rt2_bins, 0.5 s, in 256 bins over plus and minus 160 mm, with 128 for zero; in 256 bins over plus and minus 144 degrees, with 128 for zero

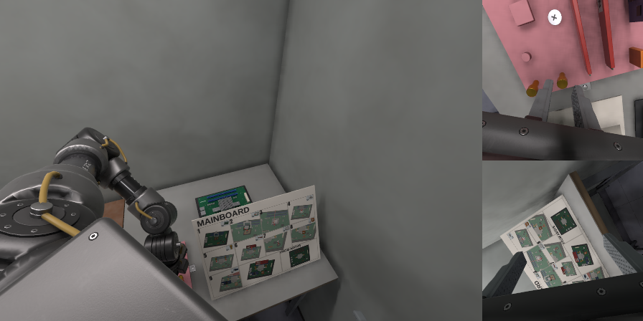R 327 -127 980, 67 53 -51, -51 -16 -84, 110. L 204 354 873, 1 0 -100, 92 40 1, 28. Base. Head 34 43. Camera 118 47 1623, 60 41 -69, 57 -82 0

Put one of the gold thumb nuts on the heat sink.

0 128 128 128 128 128 128 0 128 128 109 128 128 128 190 128 128 128 128 128
